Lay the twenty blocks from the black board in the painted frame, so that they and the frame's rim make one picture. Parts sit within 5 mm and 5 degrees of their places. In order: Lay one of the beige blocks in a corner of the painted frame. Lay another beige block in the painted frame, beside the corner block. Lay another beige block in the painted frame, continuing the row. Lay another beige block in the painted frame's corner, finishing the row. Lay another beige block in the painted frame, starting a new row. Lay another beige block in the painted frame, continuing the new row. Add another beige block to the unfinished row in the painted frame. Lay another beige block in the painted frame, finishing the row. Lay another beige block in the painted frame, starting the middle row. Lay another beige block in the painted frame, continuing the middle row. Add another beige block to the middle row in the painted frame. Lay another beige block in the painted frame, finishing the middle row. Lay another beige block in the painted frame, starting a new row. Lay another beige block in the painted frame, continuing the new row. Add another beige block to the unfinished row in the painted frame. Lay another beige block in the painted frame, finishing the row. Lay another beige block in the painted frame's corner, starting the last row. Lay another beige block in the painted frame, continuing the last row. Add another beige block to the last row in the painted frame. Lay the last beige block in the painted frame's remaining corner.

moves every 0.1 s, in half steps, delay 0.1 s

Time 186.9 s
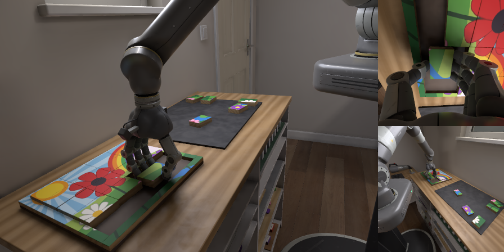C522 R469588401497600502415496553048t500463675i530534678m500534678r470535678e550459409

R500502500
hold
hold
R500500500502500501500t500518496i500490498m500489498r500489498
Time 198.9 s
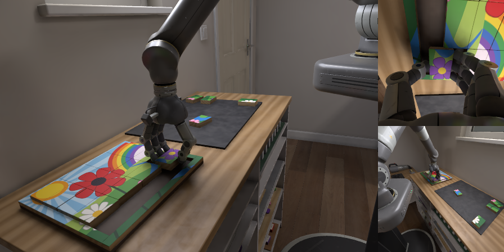C522 R479586418497600501414497551048t500462675i530534678m500534678r470534678e553449419

R500512500
hold
hold
hold
R502500501502500501500t500512498i500493499m500493499r500493499
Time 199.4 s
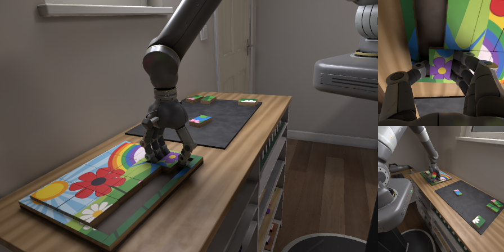C522 R478589418497600501414497551048t500462675i530534678m500534678r470534678e552451418

R503498500504500505500t500501500i500499500m500499500r500499500
R503496500505500506500t500499500i500501500m500501500r500501500
R503494500506498509500t500498500i500503500m500503500r500503500
R504490498510500517500t500497500i500504500m500504500r500504500
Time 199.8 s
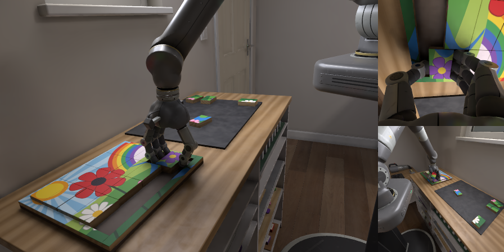C522 R479588418493600504414492551052t500460676i530535678m500535678r470535678e553450417

R504486498512500521500
R502486497509500514500i500503500m500503500r500503500
R496494502505500506500t500499500
R483500510r500502500
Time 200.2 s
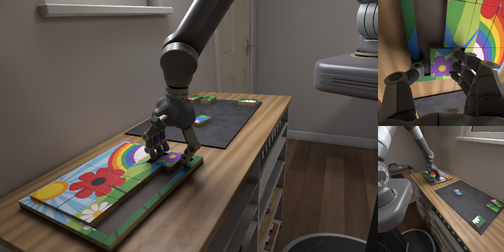C522 R479586418482598511416479550057t500458676i530539678m500539678r470539678e558446410

R476500515
R473498517
R475500517
R482500511
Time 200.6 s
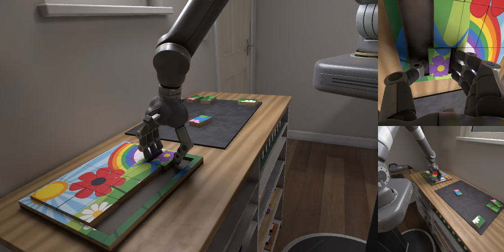C522 R474586421481598511416478550058t500458676i530540678m500540678r470540678e557448411

R489500504
R498500503
hold
hold
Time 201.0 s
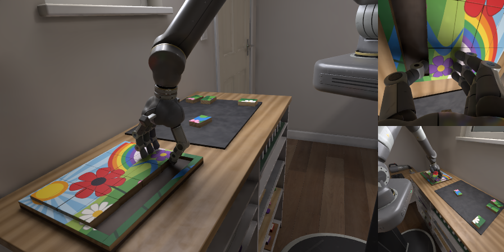C522 R472586423481598511416478549058t500458676i530540678m500540678r470540678e555449413

hold
R500492500
R500482500
R500466500
R500456500
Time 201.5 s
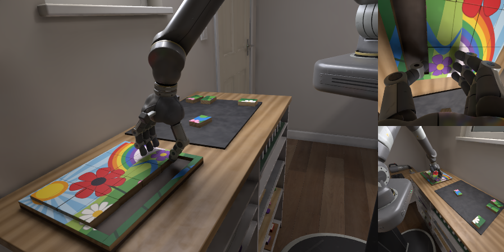C522 R472583423481598511416478549058t500458676i530540678m500540678r470540678e556448413

R502464501
R502478501
R500490500
hold
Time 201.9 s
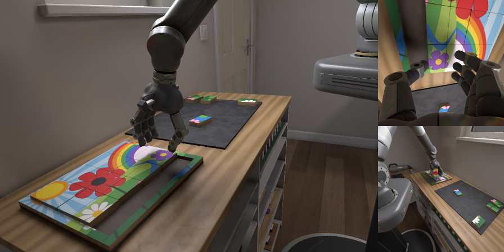C522 R472576423481598511416478549058t500458676i530540678m500540678r470540678e559444413

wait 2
Rt500497501i500503500m500503500r500505501
Rt500485504i500515503m500515503r500520502
Rt500467505i500530504m500527504r500551497
Rt500456500i500542500m500541500r500569484
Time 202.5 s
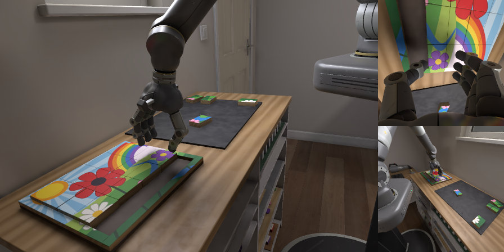C522 R472576422481598511416478549067t500454677i530545679m500545679r470547680e559444413

Rt500467497i500530497m500536496r500552483
Ri500520496r500527486
Rt500488496r500513491
Rt500493498i500505499r500510493
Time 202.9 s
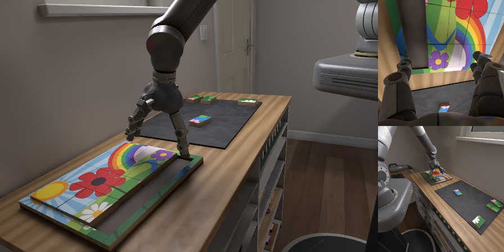C522 R472576422481598511416478549151t500413678i530585679m500588679r470614665e559444413

Rt500496499m500501500r500508494
R504500505t500508500i500491500m500491500
R507498510t500513500i500488500m500487500
R520498530t500510499i500489500m500489500
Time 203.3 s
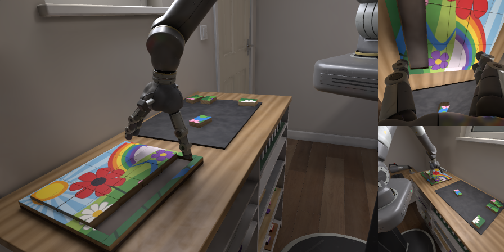C522 R472576423481598511416478549152t500407676i530590678m500590678r470624657e559443413

R542496558500500497500t500508498i500490499m500489499
R560496587t500507499i500489500m500489500
R571496605498500496500t500507500i500489500m500489500
R579498611499500494500t500507500i500490500m500495500
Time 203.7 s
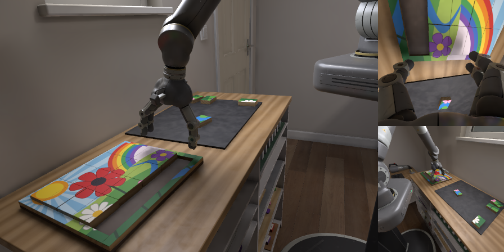C522 R480576435482598511416479549125t500422676i530572678m500571678r470625657e562438420

R580500614500498493500t500508500i500496500m500495500
R578500613t500508500i500497500m500496500e524476562
R578498613499500494500t500501500m500498500e524478562
R581498615500500493500t500507501i500490500m500491500r500497502e526482566
